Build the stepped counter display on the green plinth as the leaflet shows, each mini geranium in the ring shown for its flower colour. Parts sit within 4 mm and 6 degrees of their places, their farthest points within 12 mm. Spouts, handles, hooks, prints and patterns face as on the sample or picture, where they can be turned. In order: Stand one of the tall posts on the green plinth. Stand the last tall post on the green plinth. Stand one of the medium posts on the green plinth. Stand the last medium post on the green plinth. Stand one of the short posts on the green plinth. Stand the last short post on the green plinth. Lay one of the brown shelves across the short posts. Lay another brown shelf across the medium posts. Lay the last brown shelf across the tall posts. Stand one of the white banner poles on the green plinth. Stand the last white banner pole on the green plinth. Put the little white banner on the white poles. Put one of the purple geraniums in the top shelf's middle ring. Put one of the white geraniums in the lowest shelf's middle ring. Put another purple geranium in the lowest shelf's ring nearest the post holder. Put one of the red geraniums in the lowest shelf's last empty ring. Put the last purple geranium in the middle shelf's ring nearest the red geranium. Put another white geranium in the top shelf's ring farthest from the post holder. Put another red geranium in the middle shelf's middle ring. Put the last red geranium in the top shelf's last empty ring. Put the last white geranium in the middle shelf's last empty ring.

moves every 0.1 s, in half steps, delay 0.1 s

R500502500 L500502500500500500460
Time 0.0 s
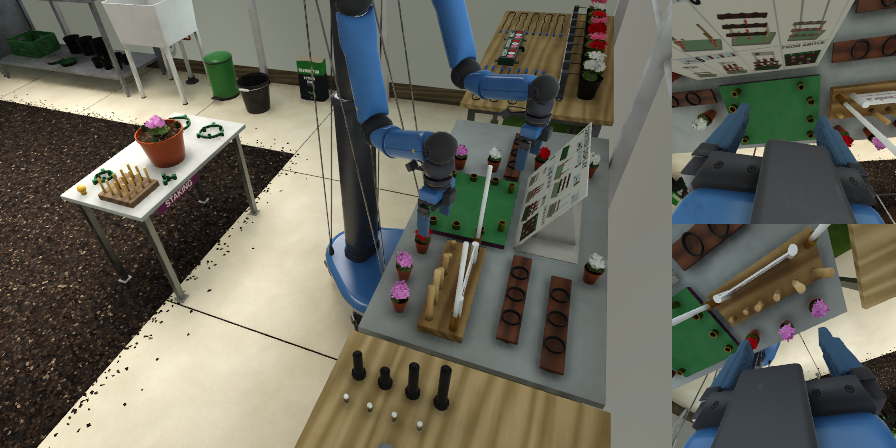C541 R550705478500600500435500424094e516672546 L631706545500600500435500424094e594665614

R490508505 L490500495498498498460
R473516512 L475498488496496496460
R449524521 L455494487495496492500
R426530527 L435492488491494489500
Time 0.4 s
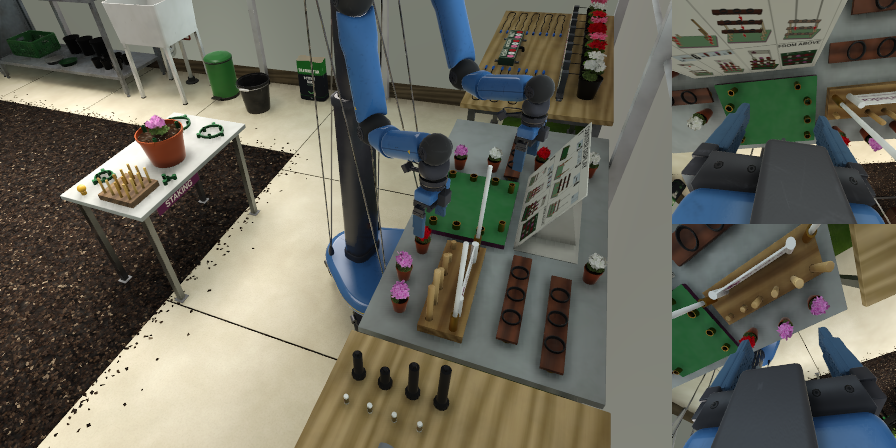C541 R546707480500600500435500424094e515673548 L627706543502600498436500423086e593666615

R414532532 L418492493489494487460
R410532534 L414494500487494483474
R408532534 L416500502487494483500
R408534534 L422506503489496485500
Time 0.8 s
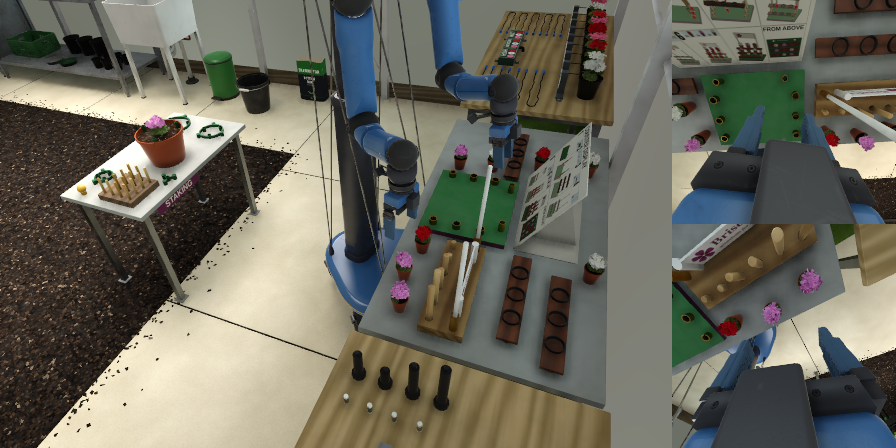C541 R526714487501600500435500424094e507676560 L609704542514598490440500420053e583670621

R412532532 L438510502491498487500
R416528531 L456512501493500491500
R428524525 L474508500494500496500
R447518519 L490504499498500498500
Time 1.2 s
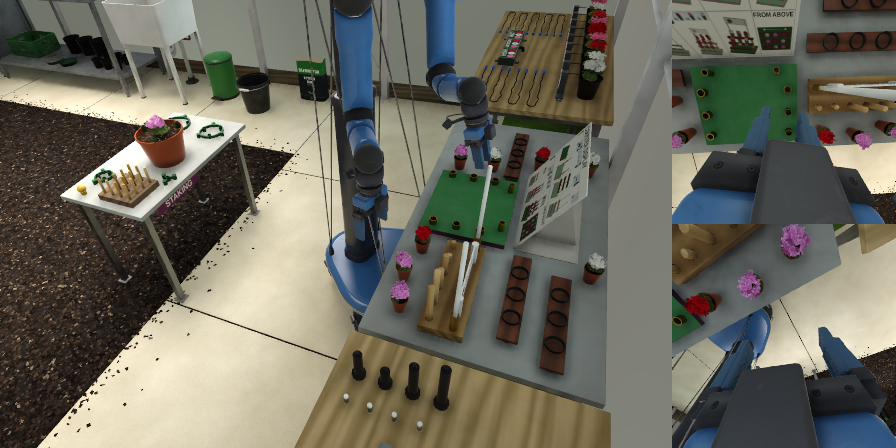C541 R507720494501600500435501424094e504676572 L597705543523596483441500419038e577673628

R469510510
R490506503
hold
R500502500
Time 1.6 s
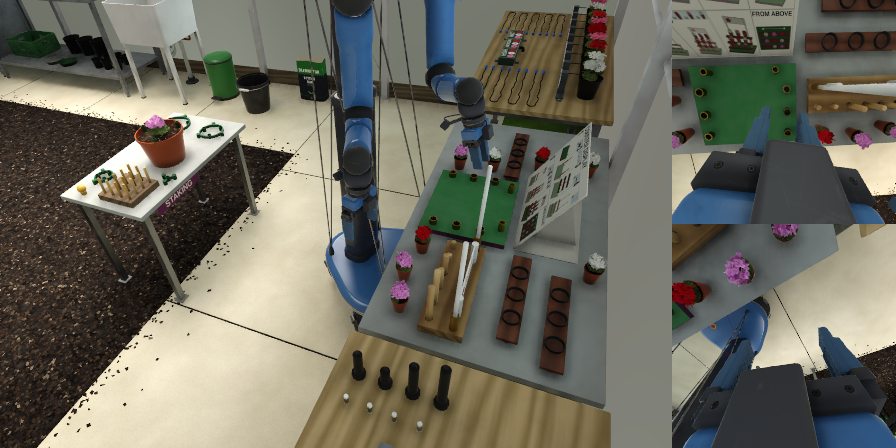C541 R501722496500600500435500424094e504676575 L596705543524596483441500419038e576673629

hold
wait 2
L500504500
R500504500
hold
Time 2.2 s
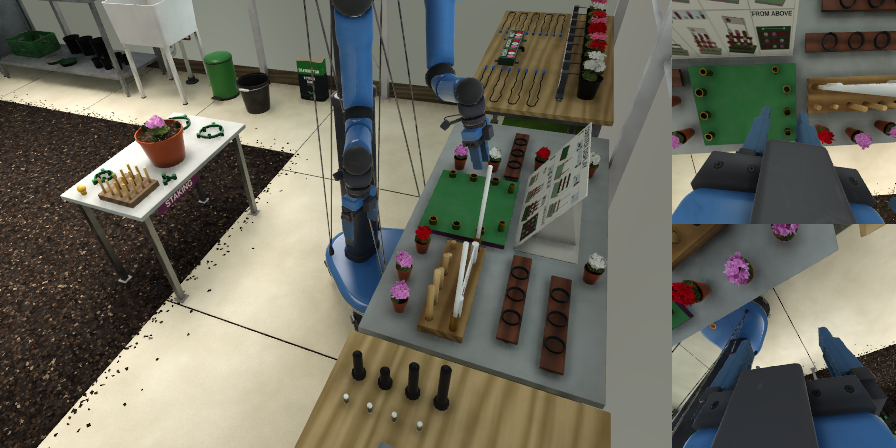C541 R501722496500600500435500424094e504676575 L596706543524596483441500419038e576673629

hold
hold
B500498500
B501493500
B501485501
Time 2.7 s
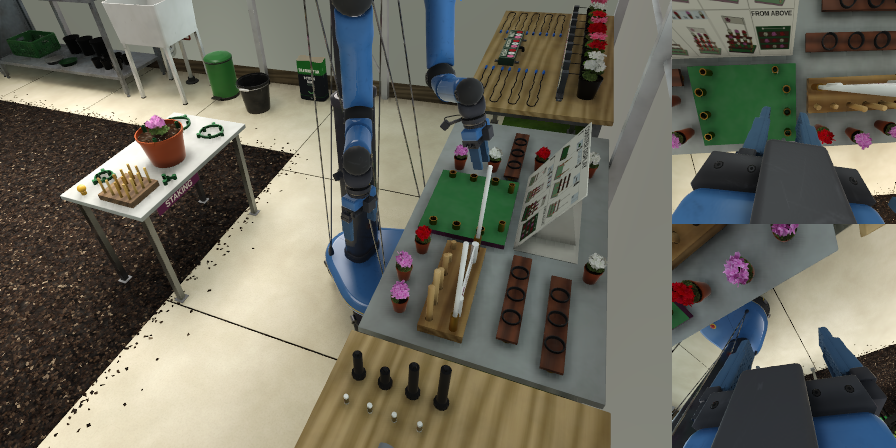C541 R501722496500600500435500424094e504676575 L596706542523596483441500419038e576673629

B502478502
B502471502
B503465502
B503460502
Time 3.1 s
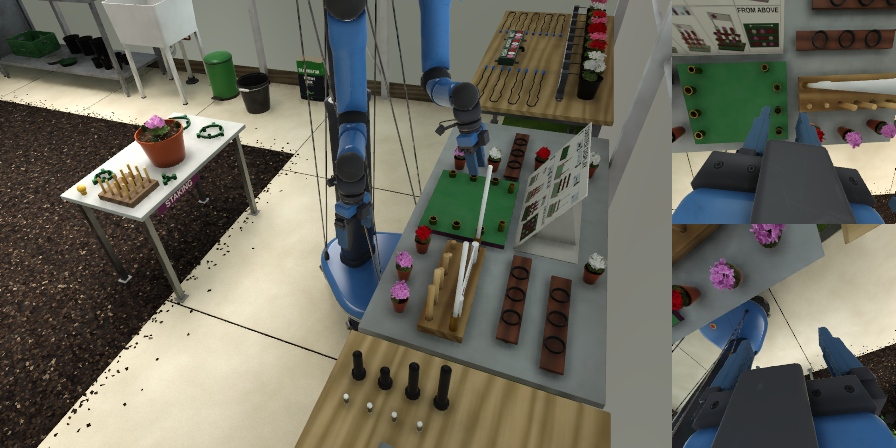C541 R495722487500600500435500424094e499676567 L590706534523596483442500419038e571673622

B504455502
B504452502
B505449503
B505447503
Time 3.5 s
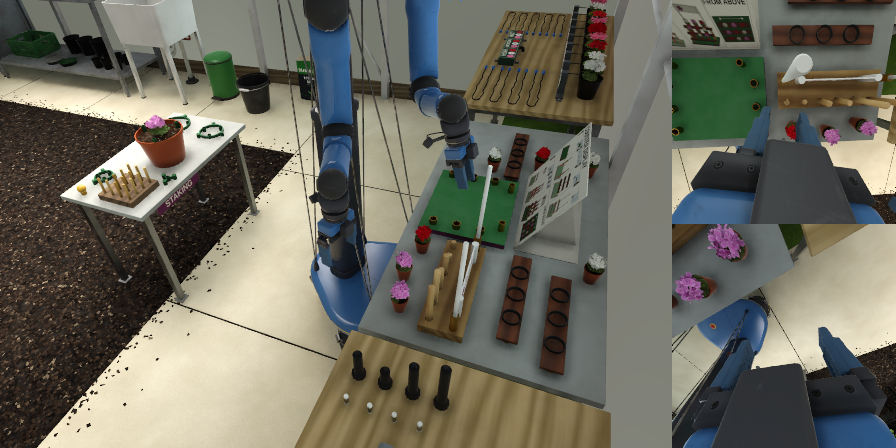C541 R484722470500600500436500423094e488676551 L578706518524596483442500418038e559673606

B505445503
B504446503
B504446503
B504448503
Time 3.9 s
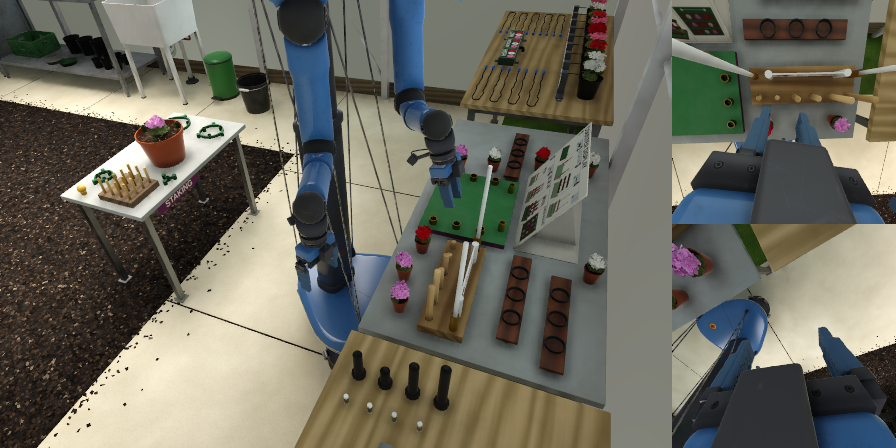C541 R471722449500600500436500423094e475676531 L565706498524596484443500418038e545673587

B505451503
B504455503
B504459503
R502500502 B503464502
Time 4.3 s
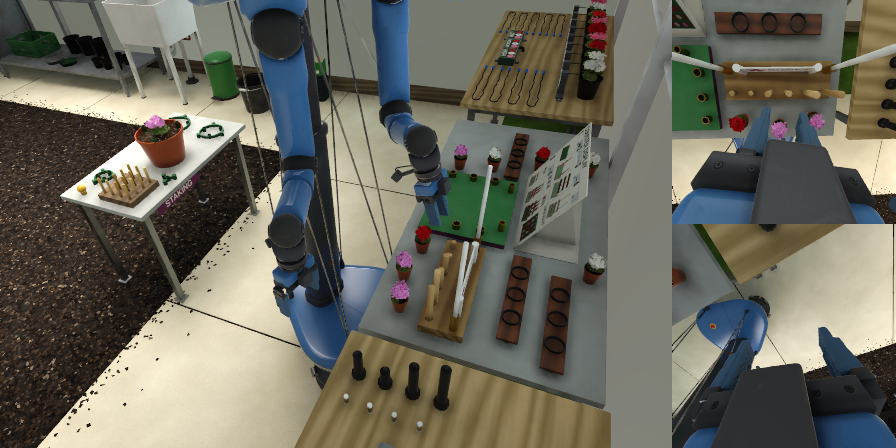C541 R460722431500600500437500422094e462676512 L553706481524596484444500417038e533673569

B502470501
B502476501
B501483501
B501490501
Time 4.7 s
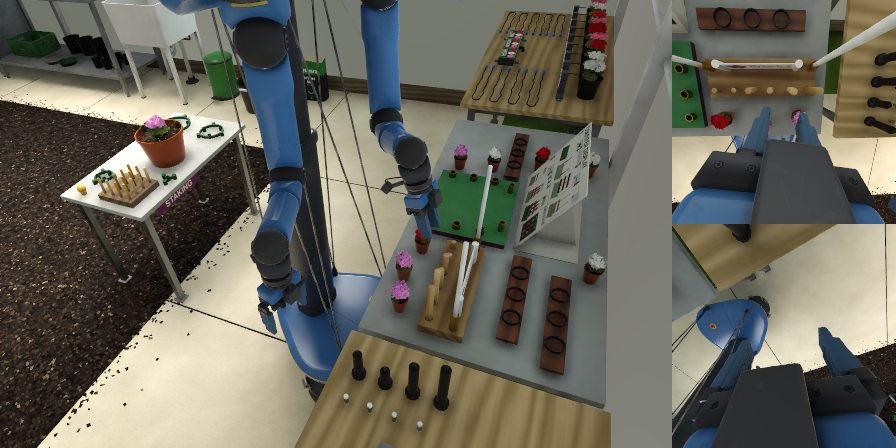C541 R453722420500600500437500422094e455676501 L547706470524596484444501417038e525673557

hold
hold
hold
hold
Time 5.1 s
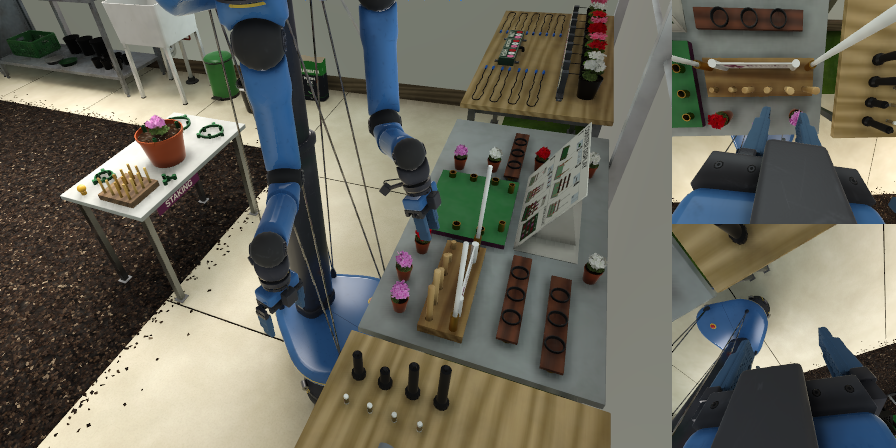C541 R453722419500600500438500422094e454676498 L546706470524596484444500417038e523673555

L498502500
hold
hold
hold
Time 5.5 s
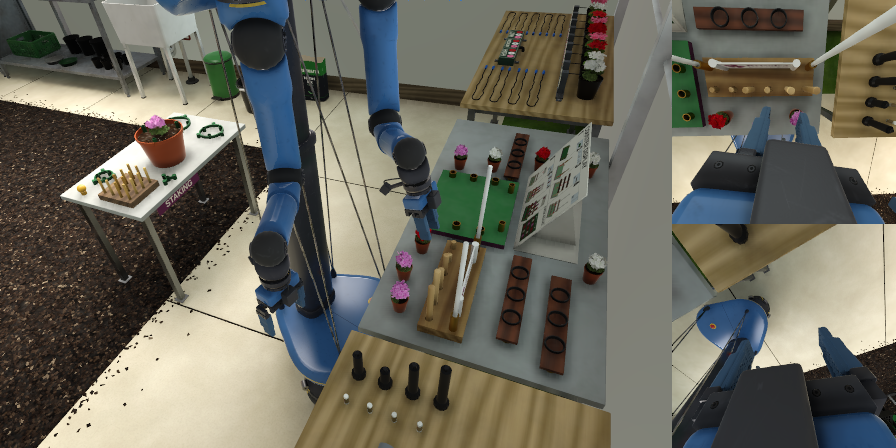C541 R453722419500600500438500422094e454676499 L546706470524596484444500417038e523673555

hold
L501516484502502502500
L500530464502504504500
L500546440504506506500
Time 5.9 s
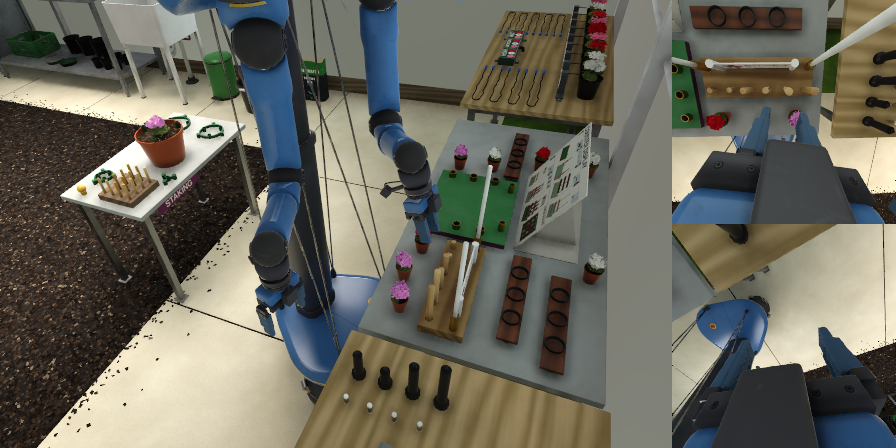C541 R453722420500600500438500422094e454676498 L546708467523596485443500418038e524673554

L501560426506508506500
L501568424504508506500
L500572432504506506500
L501562456502504504500
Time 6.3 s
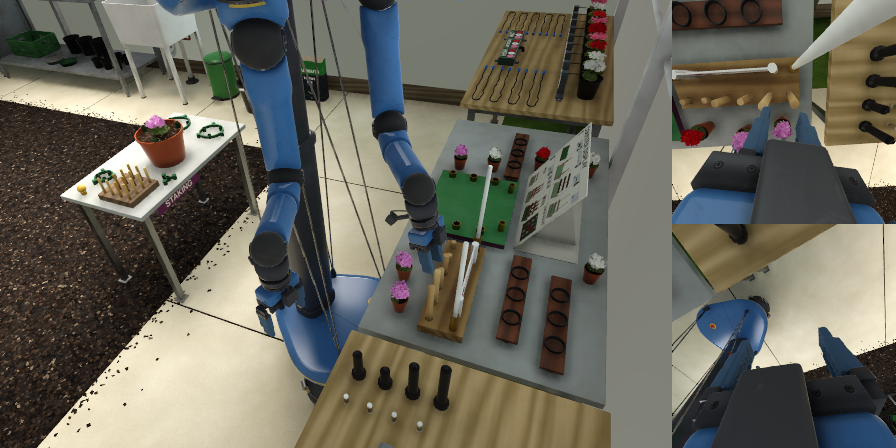C541 R453722419500600500438500422094e454676499 L546721452518598487439501421038e526668541

L499546480500504504500
L498526494
hold
hold
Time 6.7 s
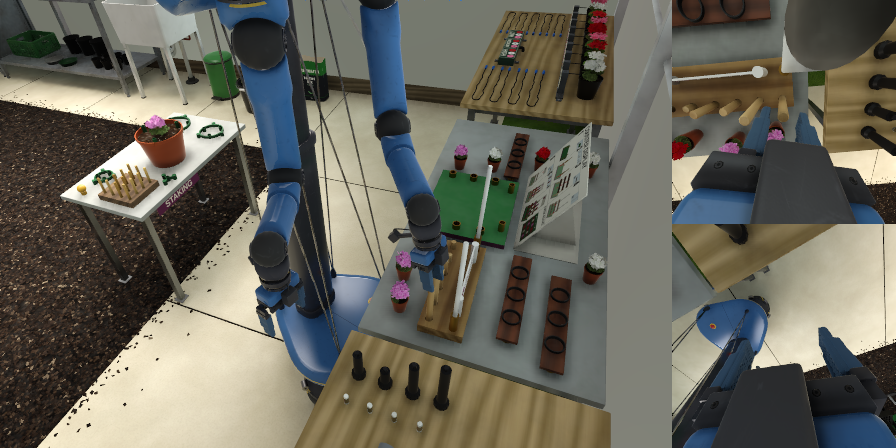C541 R453722419500600500438500422094e454676499 L546730447515598488437500422038e527664533

hold
hold
hold
hold
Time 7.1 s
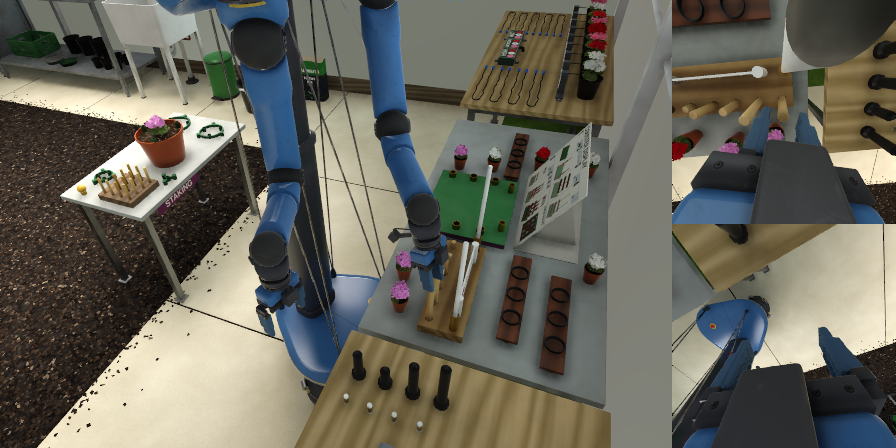C541 R453722419500600500438500422094e454676499 L546730447515598488437500422038e527664533

L500502498
hold
hold
hold
L500516500
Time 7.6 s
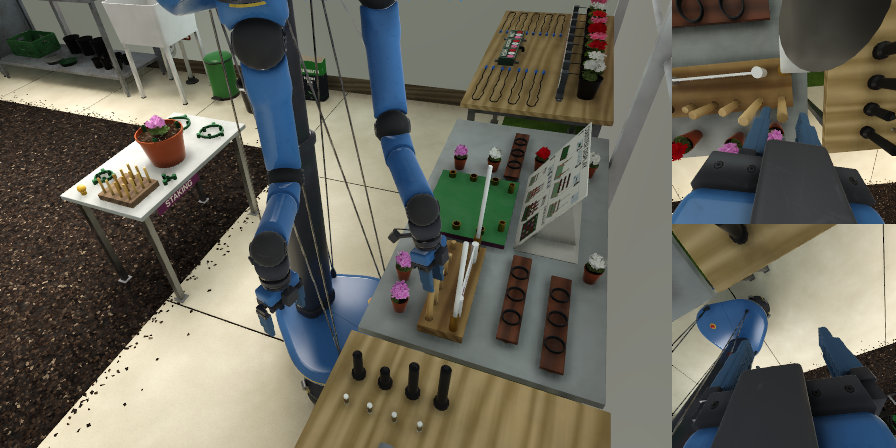C541 R453722419500600500438500422094e454676499 L546730447515598488437500422038e527664533

L500530500
L500540500
L500544500500500500462
L500540502
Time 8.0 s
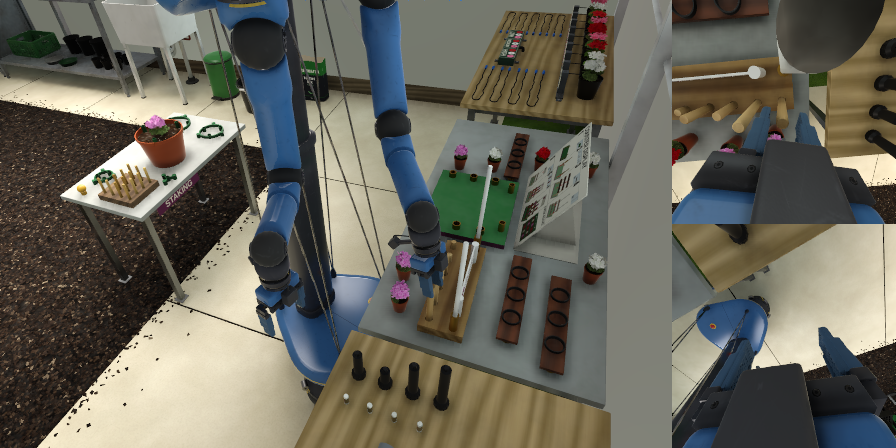C541 R453722419500600500438500422094e454676499 L546736447515598488437500422038e527663532

L500530500
L500516500
L500506500
hold
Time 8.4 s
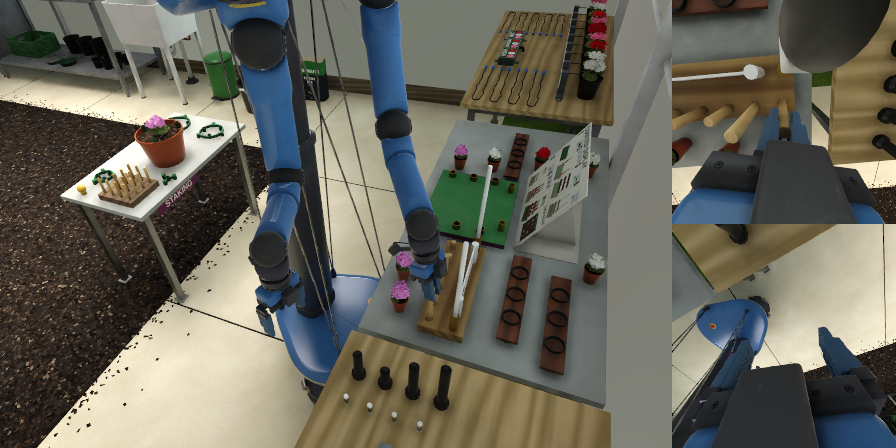C541 R453722419500600500438500422094e454676499 L546741447515598488437500422017e527662530

hold
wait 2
L500484500
L500460502
L498444506
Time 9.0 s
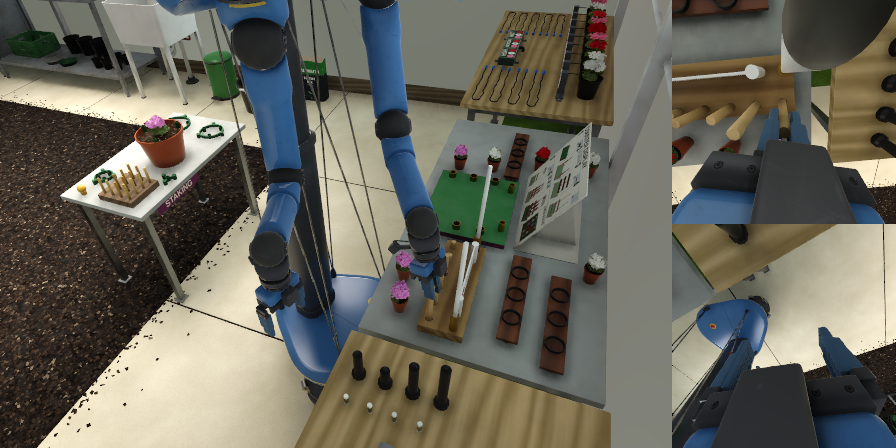C541 R453722419500600500438500422094e454676499 L546738447515598488437500422016e527662531

L493438518500498500500
L483438539500496500500
L476444557500494500500
L482460563
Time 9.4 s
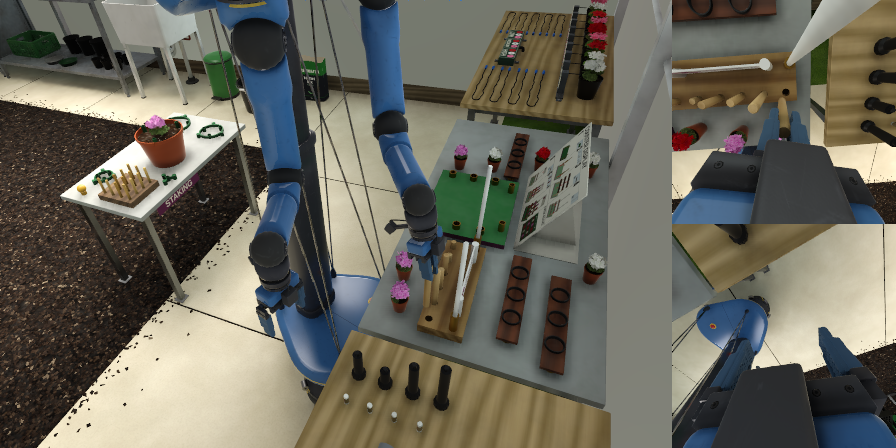C541 R453722419500600500438500422094e454676498 L544724453515598487439499421016e526667538

L494474566502496498500
L509484575502494500500
L522490586502494500500
L534494592500494500500
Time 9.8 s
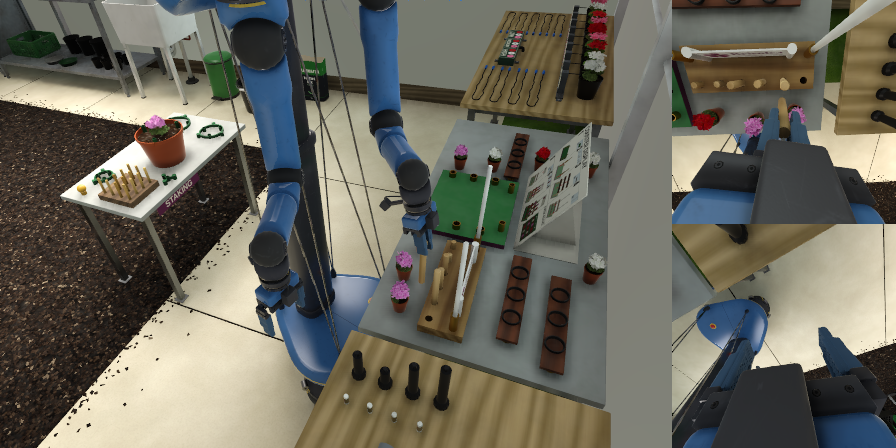C541 R453722419500600500438500422094e454676499 L544718469516598488442500419016e524672552

L542498595500494500500
L546502595502494500500
L550504592502494498500
L552506590500494498500
